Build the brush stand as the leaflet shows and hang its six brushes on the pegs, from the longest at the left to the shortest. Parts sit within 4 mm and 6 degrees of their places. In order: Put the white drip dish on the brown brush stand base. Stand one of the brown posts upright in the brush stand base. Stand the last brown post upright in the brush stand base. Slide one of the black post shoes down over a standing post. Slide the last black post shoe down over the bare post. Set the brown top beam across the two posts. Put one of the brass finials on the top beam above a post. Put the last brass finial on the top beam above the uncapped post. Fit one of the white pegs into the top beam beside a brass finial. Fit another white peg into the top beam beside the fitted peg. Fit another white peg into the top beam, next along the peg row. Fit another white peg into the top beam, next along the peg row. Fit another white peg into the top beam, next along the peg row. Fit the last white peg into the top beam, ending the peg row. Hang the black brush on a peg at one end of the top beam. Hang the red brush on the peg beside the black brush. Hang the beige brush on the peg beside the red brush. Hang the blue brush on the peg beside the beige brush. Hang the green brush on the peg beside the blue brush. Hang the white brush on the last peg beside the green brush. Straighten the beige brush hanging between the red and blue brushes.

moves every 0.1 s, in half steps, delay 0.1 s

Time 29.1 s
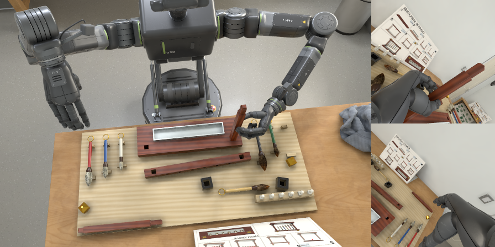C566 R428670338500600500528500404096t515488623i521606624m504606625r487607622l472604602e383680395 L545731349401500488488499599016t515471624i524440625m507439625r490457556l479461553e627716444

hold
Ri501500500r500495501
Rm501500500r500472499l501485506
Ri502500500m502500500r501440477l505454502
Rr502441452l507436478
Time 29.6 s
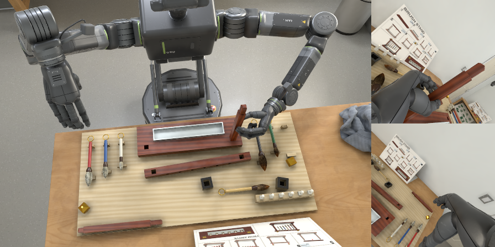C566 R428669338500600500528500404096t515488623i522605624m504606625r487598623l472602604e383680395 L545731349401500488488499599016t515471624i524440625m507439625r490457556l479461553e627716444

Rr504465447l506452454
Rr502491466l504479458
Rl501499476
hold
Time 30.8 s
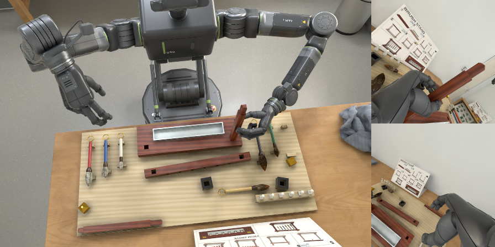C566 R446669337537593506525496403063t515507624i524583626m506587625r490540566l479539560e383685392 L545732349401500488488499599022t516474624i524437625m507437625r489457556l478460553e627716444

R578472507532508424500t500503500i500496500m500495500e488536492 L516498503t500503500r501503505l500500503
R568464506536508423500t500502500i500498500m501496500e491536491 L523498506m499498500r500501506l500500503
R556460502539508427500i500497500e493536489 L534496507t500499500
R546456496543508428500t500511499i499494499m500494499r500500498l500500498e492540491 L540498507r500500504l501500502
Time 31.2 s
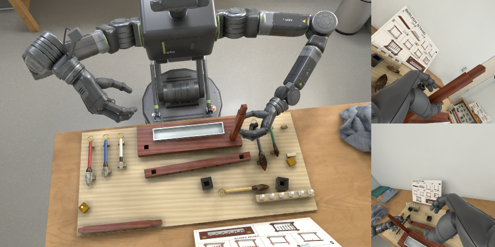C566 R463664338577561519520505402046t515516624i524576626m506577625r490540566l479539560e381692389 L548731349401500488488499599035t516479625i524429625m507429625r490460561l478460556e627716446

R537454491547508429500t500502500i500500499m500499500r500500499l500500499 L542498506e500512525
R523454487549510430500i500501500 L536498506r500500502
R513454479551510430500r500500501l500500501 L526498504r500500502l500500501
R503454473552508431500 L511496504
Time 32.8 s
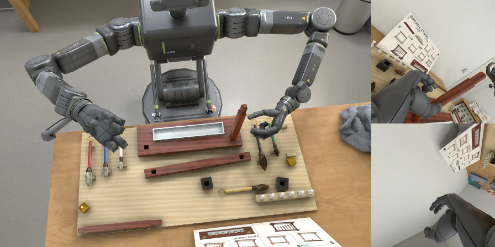C566 R454641304533414460571550451042t515518624i524575625m507575625r490540566l478539560e376703390 L557732350401500488488499599034t516478625i524429625m506429625r490460566l478460559e628717451

hold
R497500501
hold
hold
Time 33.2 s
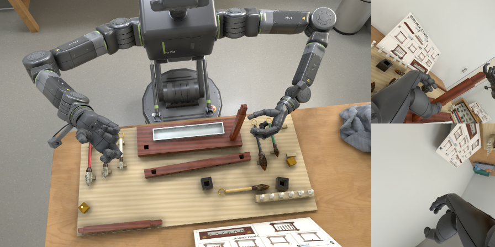C566 R450644299521416450577546456042t515518624i524575625m507575625r490540566l478539560e376701391 L557732350401500488488499599034t516478625i524429625m506429625r490460566l478460559e628717451

hold
hold
R499496504
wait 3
R480518477520502479500 L499496502
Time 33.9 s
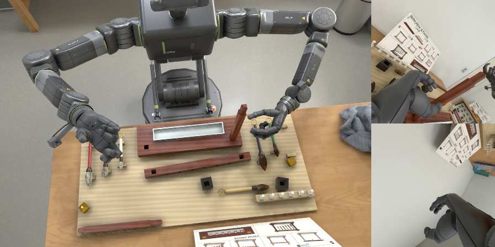C566 R450644299521416450577546456042t515518624i524575625m507575625r490540566l478539560e376700391 L557732350401500488488499599034t516478625i524429625m506429625r490460566l478460559e628717451

R464540450538504456500 L499496502501500498500
R452558436549506442500
R453564438549508442500
R454572441549510442500
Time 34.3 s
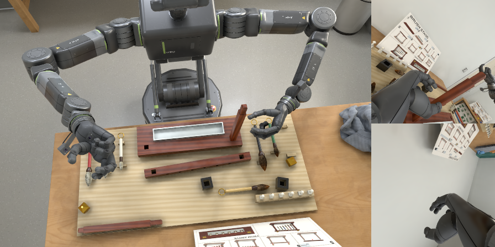C566 R443653289498428431587533463042t515518624i524575625m507575625r490540566l478539560e377698391 L557731350401500488488499599034t516478625i524429625m506429625r490460566l478460559e628717451

R457576446549510442500
R460584449547510442500
R463588452547512442500
R468594456547514442500
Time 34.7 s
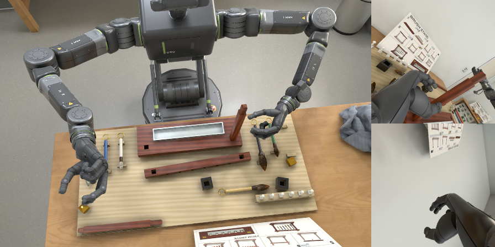C566 R433669277470459414593508464042t515518624i524575625m507575625r490540566l478539560e378696390 L557731350401500488488499599034t516478625i524429625m506429625r490460566l478460559e628717451

R473596461546514444500
R475598466544516445500
R480602472544518445500e520504477
R487604477544520443500e525504477
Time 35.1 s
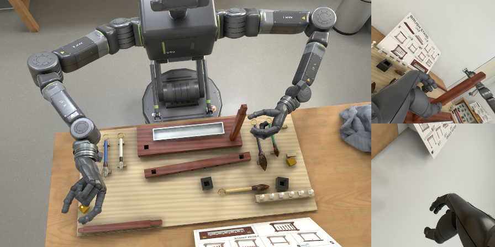C566 R428690269454501411588486454042t515518624i524575625m507575625r490540566l478539560e382698386 L557731350401500488488499599034t516478625i524429625m506429625r490460566l478460559e628717452

R492604480544520443500e524506478
R499606485544522445500
R501604490544524445500
R508604494544524445500 L499496502
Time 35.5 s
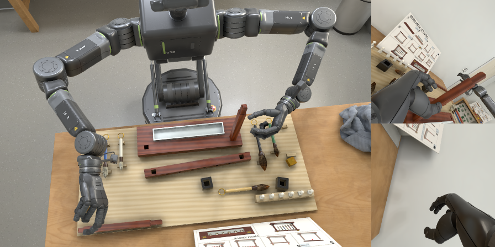C566 R426713266450544425572472436042t515518624i524575625m507575625r490540566l478539560e386699382 L557731350401500488488499599034t516478625i524429625m506429625r490460566l478460559e628717452

R513600498545526447500e537514470
R523598501545528447500
R530594504545530447500
R539594504547532446500
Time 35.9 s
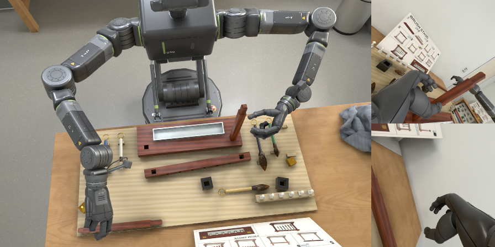C566 R430734266462579451548472417042t515518624i524575625m507575625r490540566l478539560e393703376 L557731350401500488488499599034t516478625i524429625m506429625r490460566l478460559e628717452

R544586506547532448500
R551576506544532451500
R551564506540530456500
R543546504533524465500
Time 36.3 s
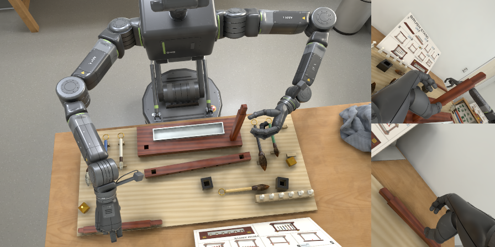C566 R440752268486598485521488403042t515518624i524575625m507575625r490540566l478539560e403709369 L557731350401500488488499599034t516478625i524429625m506429625r490460566l478460559e628717452

R532530504523518474500
R516514503513510487500
R505504504
hold
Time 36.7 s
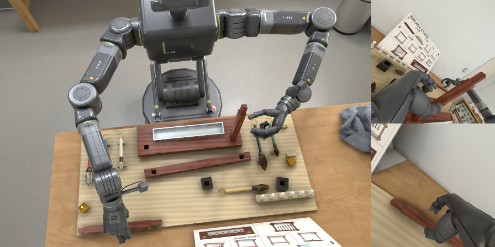C566 R446758269500600500509500400042t515518624i524575625m507575625r490540566l478539560e412713366 L557731350401500488488499599034t516478625i524429625m506429625r490460566l478460559e628717452

hold
R497498501
R497502501t500503500i500497500m500497500
R497518501t500506500i500495500m500495500
R497534501i500495500m500495500
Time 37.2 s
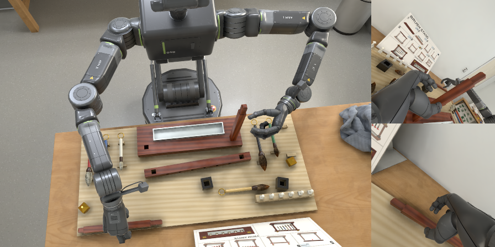C566 R446758269500600500509500400041t515519624i524574625m507575625r490540566l478539560e413713366 L557731350401500488488499599034t516478625i524429625m506429625r490460566l478460559e628717452

R497538501t500505500i500495500m500495500e501514498
R497530501t500504500i500495500m500495500e500510500
R497516501t500504500i500495500m500495500e501506503
R499506504t500504500i500495500m500495500
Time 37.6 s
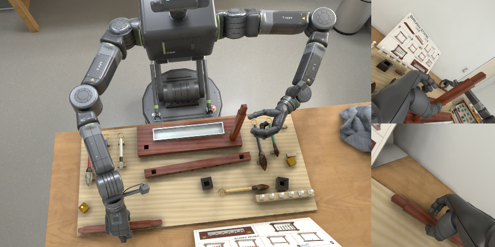C566 R446765268500600500509500400028t515525624i524568625m506568625r490540566l478539560e412715365 L557732350401500488488499599034t516478625i524429625m506429625r490460566l478460559e628718452

Rt500504500i500495500m500495500
Rt500499500i500495500m500495500
Rt500501500i500499500m500499500
Rt500509498i499497499m500497498r500500499l500500499
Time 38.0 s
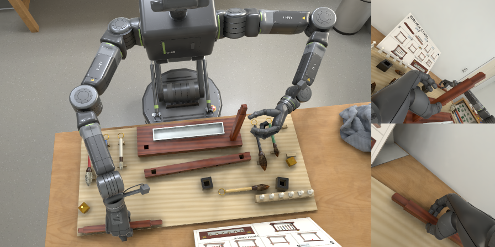C566 R446765269500600500509500400020t515527625i524562626m507562626r490540566l478539560e412716365 L557731350401500488488499599034t516478625i524429625m506429625r490460566l478460559e628718452

Rt501519495i499494498m499494497r500500497l501500497
R497498501t502523493i499491497m499491496
Rt502521493r500500497
Rt502521493i498489496m500489496r500500497l501500497
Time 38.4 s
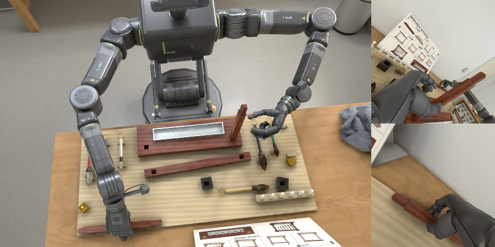C566 R446766269500600500509500400017t515530624i524562625m506562625r490540563l479539557e412716365 L557731350401500488488499599034t516478625i524429625m506429625r490460566l478460559e628718452

R499494502
R499488502r500500497
R500470506499500496500r500501497l500500498
R504450514497502489500
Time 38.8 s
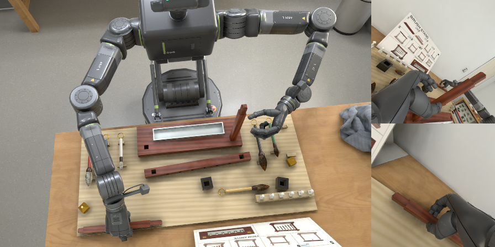C566 R446765268500600500509500400017t515530624i523562625m507562625r490540560l479539555e412716365 L557731350401500488488499599034t516478625i524429625m506429625r490460566l478460559e628718452

R507428523497504476500r500501497l500501498
R512412534497506463500
R515402545498508449500e431480530
R514400553499508441500r500501499l500501499
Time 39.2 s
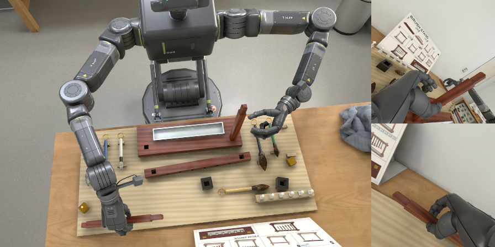C566 R449751273518598498506497400017t515530624i523562625m507562625r490541557l479540552e405712368 L557731350401500488488499599034t516478625i524429625m506429625r490460566l478460559e628718452

R512404559496508435500
R509412562497508434500
R506420563496508431500r499501499l500501499
R505424567496506429500e424528557
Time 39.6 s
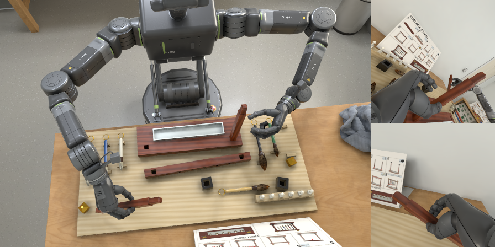C566 R453733284556582493498493400017t515530624i523562625m507562625r490541557l478541552e389712377 L557731350401500488488499599034t516478625i524429625m506429625r490460566l478460559e628717452

R502432570494506429500e427532562
R501438574494504429500e432534566
R499446580494502429500e437538570
R499452586494498430500
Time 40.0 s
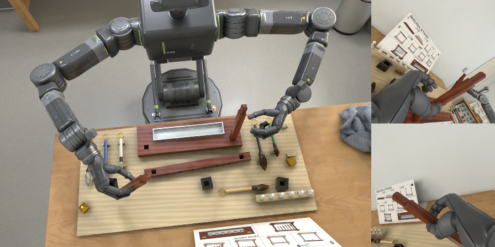C566 R455719297587548488491491401017t515530624i523562625m507562625r490542556l478542551e374718389 L557731350401500488488499599034t516478625i524429625m506429625r490460566l478460559e628718452

R498462594494496435500
R498472596496492442500
R496484600499488451500
R496498600501484465500
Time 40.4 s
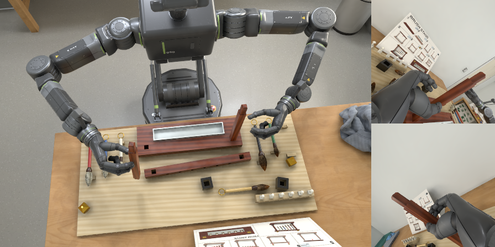C566 R455711315599509490490492401017t515530624i523562625m507562625r490542556l478542551e364725403 L557731350401500488488499599034t516478625i524429625m506429625r490460566l478460559e628717452

R499514599503480478500
R503528594507476492500
R504534582509476503500
R503530562508480507500
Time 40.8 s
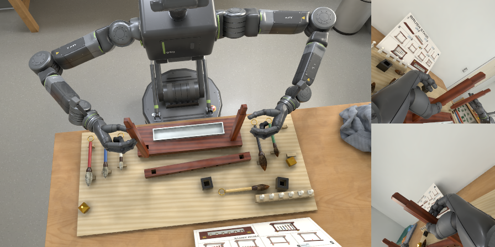C566 R455714333600496502502496400017t515530624i523562625m507562625r490542556l478542551e360733415 L557731350401500488488499599034t516478625i524429625m506429625r490460566l478460559e628717451

R501522540506486506500
hold
R500502506
hold
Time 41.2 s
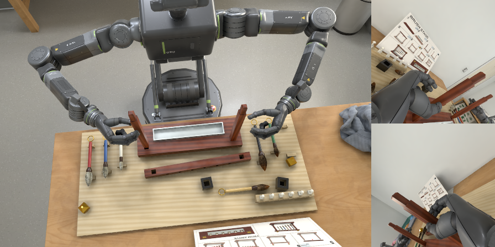C566 R455718340600500510510500400017t515530624i523562625m507562625r490542556l478542551e358733420 L557731350401500488488499599034t516478625i524429625m506429625r490460566l478460559e628717451

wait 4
R500500500
hold
R499498502
hold
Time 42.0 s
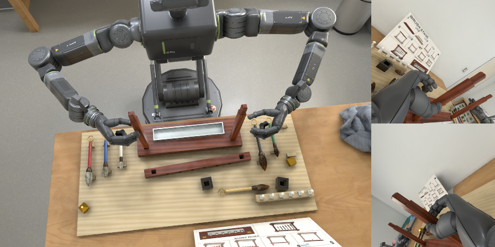C566 R455718340600500510510500400017t515530624i523562625m507562625r490542556l478542551e358733420 L557731350401500488488499599034t516478625i524429625m506429625r490460566l478460559e628717451

hold
Rt503521493i499490497m499489495r500501500l501499502
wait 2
Rl501498501
hold
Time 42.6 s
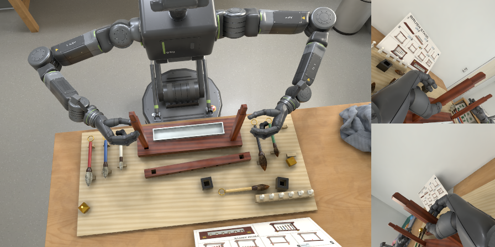C566 R455718340600500510510500400017t515530624i523562625m507562625r490543556l479541552e358733420 L557731350401500488488499599034t516478625i524429625m506429625r490460566l478460559e628717451

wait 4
R499498502497500501500e503510499
R499502502e505518497
R499506502496498501500
R499508502
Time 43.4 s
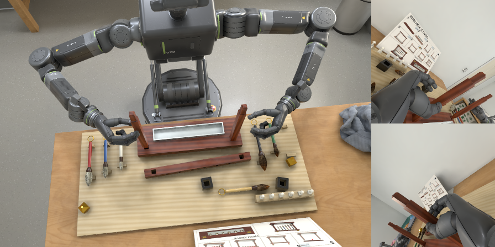C566 R455718340600500510510499400017t515530624i523562625m507562625r490543556l479539553e358735420 L557731350401500488488499599034t516478625i524429625m506429625r490460566l478460559e628717451

R499506502
R501508503
R501510503
R499510502
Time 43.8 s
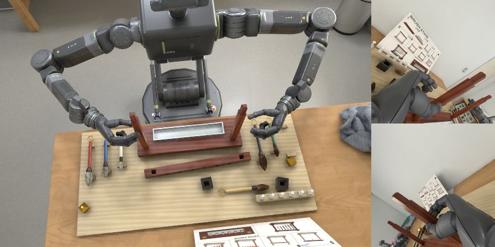C566 R455720340599501511511498401017t515530624i523562625m507562625r490543556l479539553e359737420 L557731350401500488488499599034t516478625i524429625m506429625r490460566l478460559e628717451

R499510502
R499510502
R499510502e501514504
R499512502e503516503
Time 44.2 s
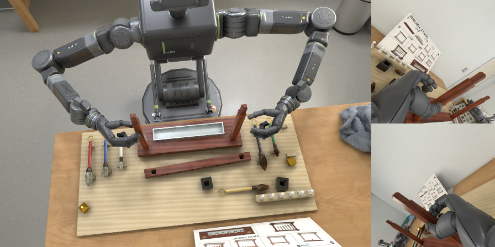C566 R455723340599500511511498401017t515530624i523562625m507562625r490543556l479539553e359739421 L557731350401500488488499599034t516478625i524429625m506429625r490460566l478460559e628717451

R499512502e503516503
R499510502e504516501
R499508502e501512503
R499506502e502508501
